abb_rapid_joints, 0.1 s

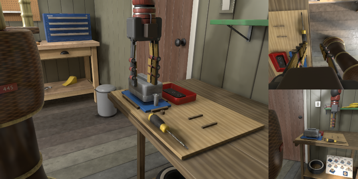R joints -26 31 31 81 0 37 47, 587 278 201, 0 0 -100, -36 -93 0, 50. Torso joints 396. Base. Camera 956 -169 377, -63 69 -34, 74 67 0
MoveAbsJ [-26.4,31.2,30.8,81.0,0.1,36.6,47.5], vmax, fine, tool0;
g_MoveTo 50.4;
Set_torso [396.4];
Set_base [0.0,0.0,0.0];

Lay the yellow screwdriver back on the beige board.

Stop;
